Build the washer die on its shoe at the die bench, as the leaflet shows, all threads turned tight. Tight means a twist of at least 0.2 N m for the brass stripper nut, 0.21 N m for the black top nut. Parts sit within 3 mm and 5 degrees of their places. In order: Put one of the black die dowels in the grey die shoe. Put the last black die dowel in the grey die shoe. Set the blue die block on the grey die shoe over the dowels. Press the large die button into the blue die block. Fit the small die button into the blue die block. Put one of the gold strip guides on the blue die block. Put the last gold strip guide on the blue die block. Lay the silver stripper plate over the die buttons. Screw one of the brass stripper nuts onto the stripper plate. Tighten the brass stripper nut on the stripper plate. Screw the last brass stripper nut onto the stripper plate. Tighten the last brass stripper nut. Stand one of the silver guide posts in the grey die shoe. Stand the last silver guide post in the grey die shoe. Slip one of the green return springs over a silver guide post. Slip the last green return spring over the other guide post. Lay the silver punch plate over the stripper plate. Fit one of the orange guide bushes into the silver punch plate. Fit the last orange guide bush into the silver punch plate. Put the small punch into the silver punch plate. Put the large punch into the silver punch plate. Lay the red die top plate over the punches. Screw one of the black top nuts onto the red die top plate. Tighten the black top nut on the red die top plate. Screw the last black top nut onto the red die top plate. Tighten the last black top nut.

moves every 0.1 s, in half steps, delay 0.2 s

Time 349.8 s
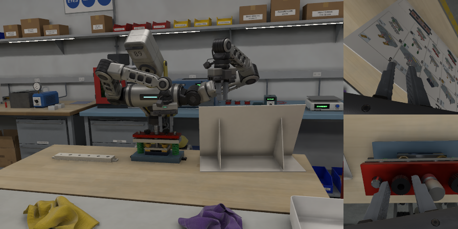C511 R490585582500600500402500481036e421515599 L550547555500600500590500544019e590524606

R500500500500386500500
R500500500500384500500
R500500500500384500500
R500500500500386500500
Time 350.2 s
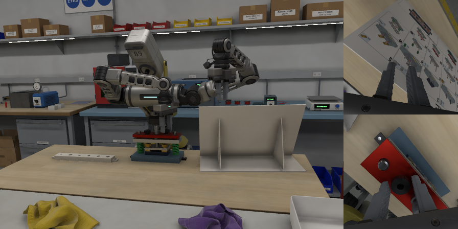C511 R490585582500600500452500412036e420522596 L550547555500600500590500544019e590524606

R500502500500386500500
R499502501500384500500e496520493
R501500501500384500500
R500500500500386500500
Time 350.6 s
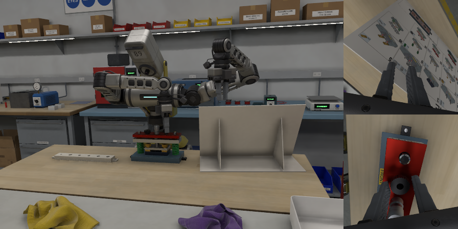C511 R490585582500600500536500407036e419527593 L550547555500600500590500544019e590524606

R500500500500386500500
R500500500500386500500
R501500501500384500500
R500500500500384500500
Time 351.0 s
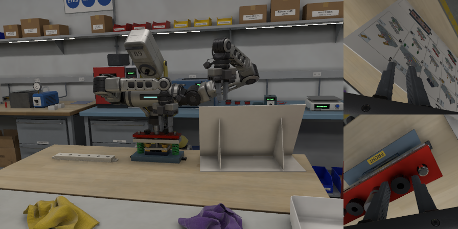C511 R490585582500600500595500467036e418532592 L550547555500600500590500544019e590524606

R500500500500386500500
R500500500500388500500
R500500500500404500500
R500500500500432500464
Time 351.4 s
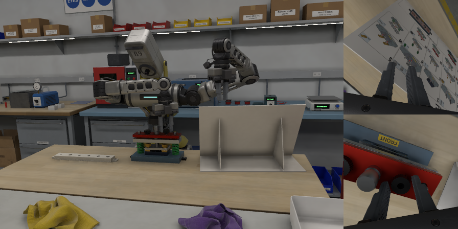C511 R490585582500600500586500551036e418536591 L550547555500600500590500544019e590524606

R500500500500488500500
R500500500500544500500
R500500500500584500500e501480504
R500500500500608500500
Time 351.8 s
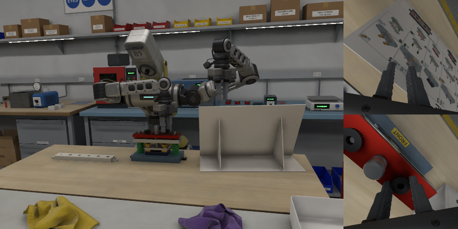C511 R490585582500600500579500562029e418537591 L550547555500600500590500544019e590524606

R500500500500616500500
R500500500500616500500
R500500500500614500500
R500500500500614500500
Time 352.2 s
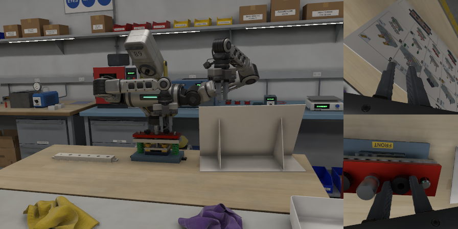C511 R490585582500600500598500482029e418532592 L550547555500600500590500544019e590524606

R500500500500616500500
R500500500500616500500
R500500500500616500500
R500500500500616500500e504472510
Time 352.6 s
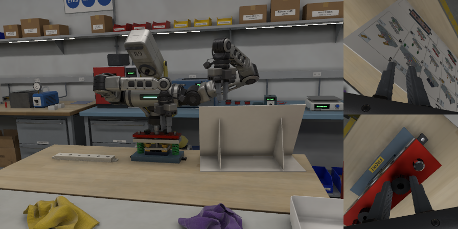C511 R490585582500600500550500413029e419528593 L550547555500600500590500544019e590524606

R500500500500616500500
R500500500500616500500
R500500500500616500500
R500500500500616500500
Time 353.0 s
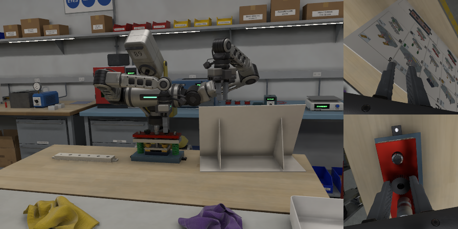C511 R490585582500600500465500406029e419522595 L550547555500600500590500544019e590524606

R500500500500616500500
R500500500500616500500
R500500500500616500500e511466517
R500500500500614500500
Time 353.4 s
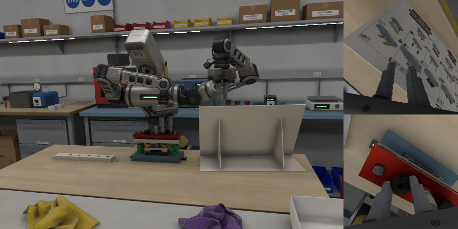C511 R490585582500600500405500468029e421517598 L550547555500600500590500544019e590524606

R500500500500614500500
R500500500500616500500
R500500500500616500500
R500500500500616500500
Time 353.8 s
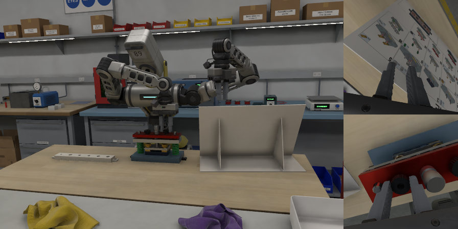C511 R490585582500600500415500552029e424509602 L550547555500600500590500544019e590524606

R500500500500616500500
R500500500499612501500
R500500500499596501500
R500500500500574500500
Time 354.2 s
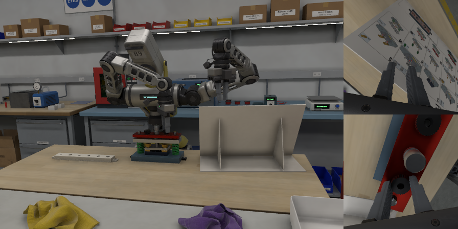C511 R490585582500600500485500599029e428503608 L550547555500600500590500544019e590524606

R500500500500540500500
R500500500500512500500
R500500500500502500500
hold
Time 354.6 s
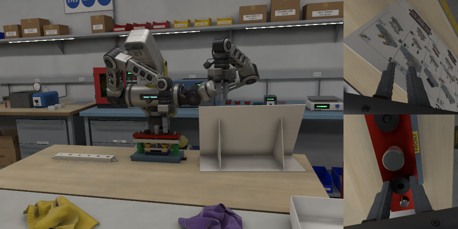C511 R490585582500600500519500598029e431500611 L550547555500600500590500544019e590524606

R500500500500494500510
R500500500500470500507
R500498500500442500500
R500498500500414500500
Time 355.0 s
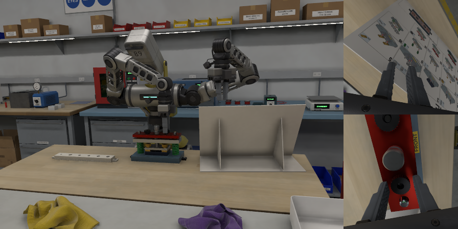C511 R490585582500600500510500599036e430501610 L550547555500600500590500544019e590524606

R499498499500394500500
R500500500500386500500
R500500500500384500500
R500500500500384500500
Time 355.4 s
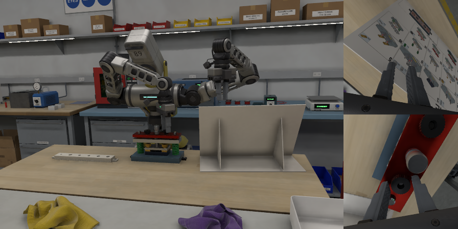C511 R490585582500600500440500580036e425507604 L550547555500600500590500544019e590524606

R500500500500384500500
R500500500500384500500
R500500500500384500500
R500502500500384500500e492526485
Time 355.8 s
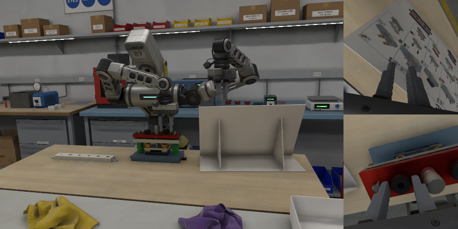C511 R490585582500600500400500504036e422514599 L550547555500600500590500544019e590524606

R500502500500384500500
R500500500500384500500
R500500500500384500500
R500500500500384500500
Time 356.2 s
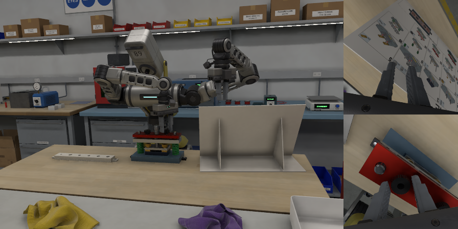C511 R490585582500600500434500425036e420520596 L550547555500600500590500544019e590524606

R500500500500384500500
R500500500500384500500
R500500500500384500500
R500500500500384500500
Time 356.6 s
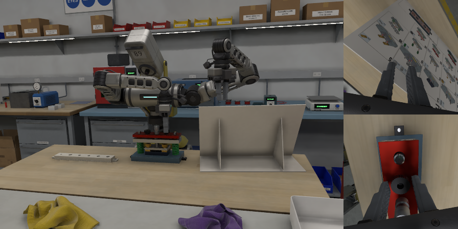C511 R490585582500600500516500401036e419527594 L550547555500600500590500544019e590524606

R500500500500384500500
R500500500500384500500
R500500500500384500500e502514496
R500500500500384500500
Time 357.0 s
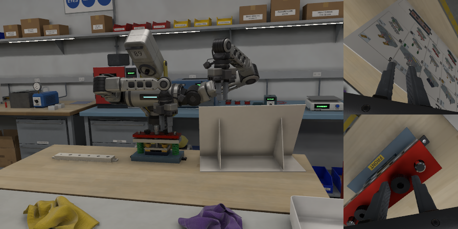C511 R490585582500600500586500449036e418532592 L550547555500600500590500544019e590524606

R501500501500384500500
R500502500500384500500
R500502500500386500500
R500500500500402500500
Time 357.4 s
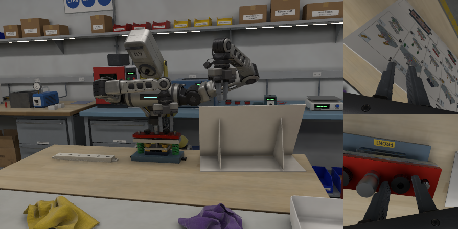C511 R490585582500600500594500534036e418535591 L550547555500600500590500544019e590524606

R500498500499430501464
R500500500500488500500
R500500500500546500500
R500500500500586500500
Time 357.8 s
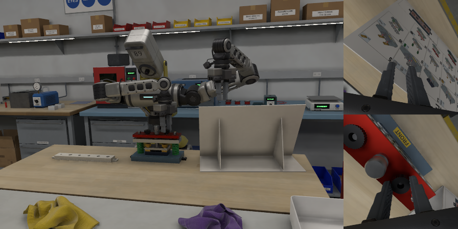C511 R490585582501600500568500573029e418537591 L550547555500600500590500544019e590524606

R500500500500606500500
R500500500500614500500
R500500500500616500500e500478506
R500500500500616500500
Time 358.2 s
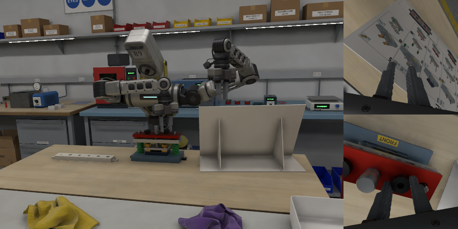C511 R490585582500600500600500508029e418534591 L550547555500600500590500544019e590524606

R500500500500616500500
R500500500500616500500
R500500500500616500500
R500500500500616500500
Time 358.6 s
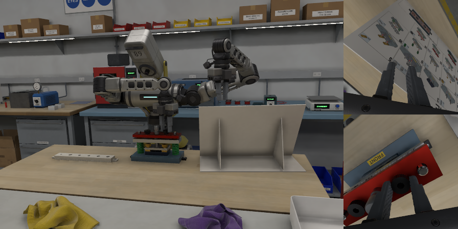C511 R490585582500600500569500428029e419530593 L550547555500600500590500544019e590524606

R500500500500616500500e502474509
R500500500500616500500
R500500500500614500500
R500500500500614500500
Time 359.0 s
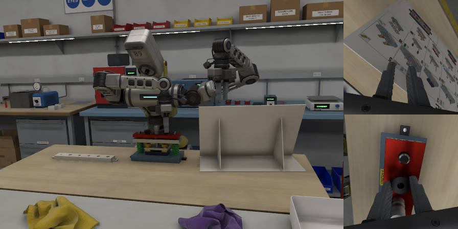C511 R490585582500600500489500401029e419525594 L550547555500600500590500544019e590524606

R500500500500616500500
R500500500500616500500e508468515
R500500500500616500500
R500500500500616500500
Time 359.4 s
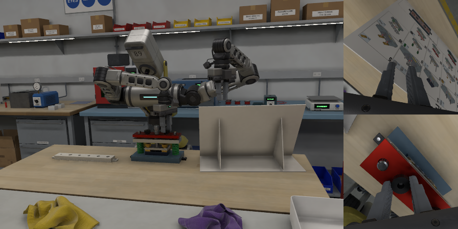C511 R490585582500600500417500445029e420519597 L550547555500600500590500544019e590524606

R500500500500616500500
R500500500500616500500
R500500500500616500500
R500500500500614500500
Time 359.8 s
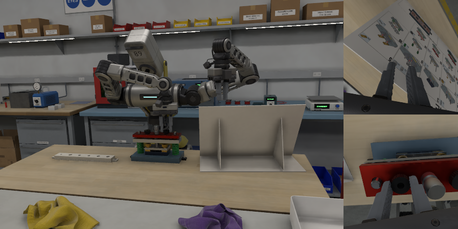C511 R490585582500600500404500529029e423512600 L550547555500600500590500544019e590524606

R500500500500614500500
R500500500500616500500
R500500500499612501500
R500500500499596501500
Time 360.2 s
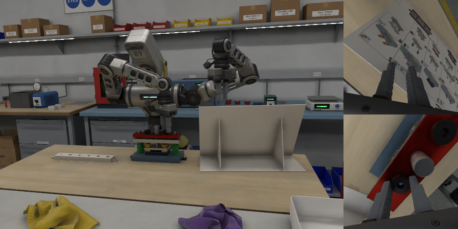C511 R490585582501600500461500592029e426506605 L550547555500600500590500544019e590524606

R500500500500574500500
R500500500500542500500
hold
hold
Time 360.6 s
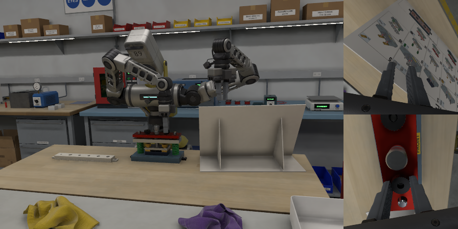C511 R490585582500600500516500599029e430501609 L550547555500600500590500544019e590524606

R500500500500472500510
R500498500500442500507
R500498500500418500500
R500500500500400500500
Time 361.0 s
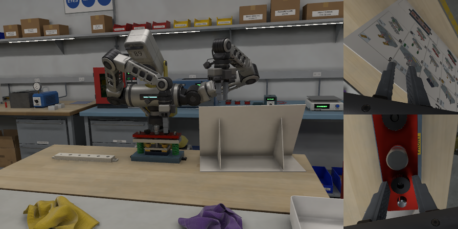C511 R490585582500600500496500600036e428503608 L550547555500600500590500544019e590524606

R500500500500392500500
R499500499500392500500
R500500500500392500500
R500500500500392500500
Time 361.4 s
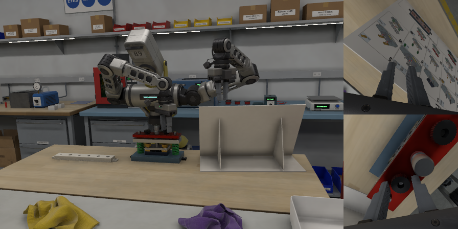C511 R490585582500600500426500567036e424509602 L550547555500600500590500544019e590524606

R500500500500392500500
R500500500500392500500
R500500500500392500500e492522488
R500500500500392500500
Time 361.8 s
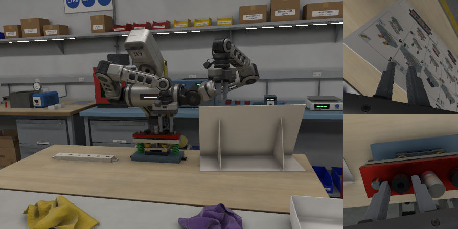C511 R490585582500600500400500491036e421516598 L550547555500600500590500544019e590524606

R500500500500392500500
R500500500500392500500
R500500500500392500500
R500500500500392500500
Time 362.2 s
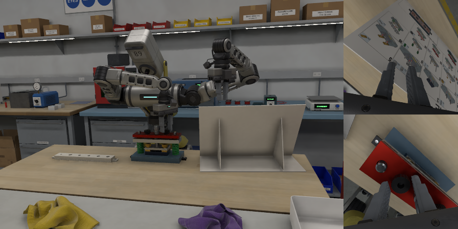C511 R490585582500600500439500421036e420521596 L550547555500600500590500544019e590524606

R500502500500392500500
R500502500500392500500
R500500500500392500500
R500500500500392500500
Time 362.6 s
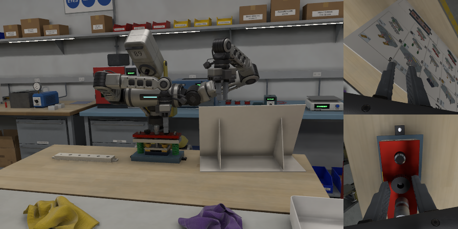C511 R490585582500600500516500401036e419527593 L550547555500600500590500544019e590524606

R500500500500392500500
R500500500500392500500
R500500500500390500500
R500500500500394500500
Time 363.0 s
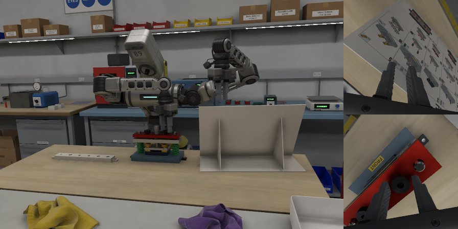C511 R490585582500600500583500444036e418532592 L550547555500600500590500544019e590524606

R500500500500410500500
R500500500500430500464
R500500500501462501500
R500500500501488501500
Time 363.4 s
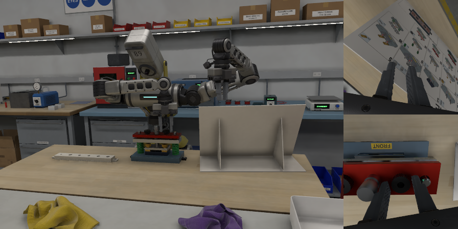C511 R490585582501600500600500509029e418535591 L550547555500600500590500544019e590524606

hold
hold
hold
R500500500500526500500e500488503
R500500500500556500500
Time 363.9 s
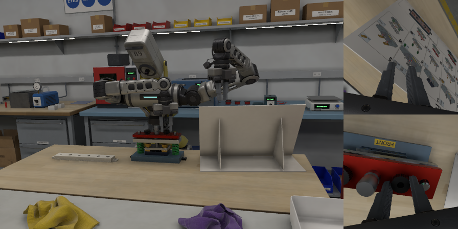C511 R490585582500600500599500515029e418535591 L550547555500600500590500544019e590524606

R500500500500580500500
R500500500500594500500
R500500500500602500500
R500500500500604500500
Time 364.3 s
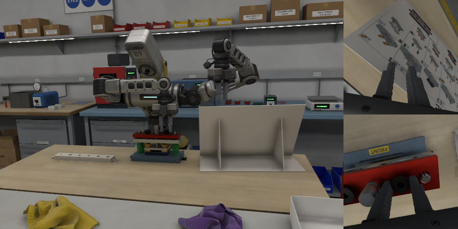C511 R490585582500600500592500460029e418532592 L550547555500600500590500544019e590524606

R500500500500604500500
R500500500500604500500
R500500500500604500500
R501500499500604500500
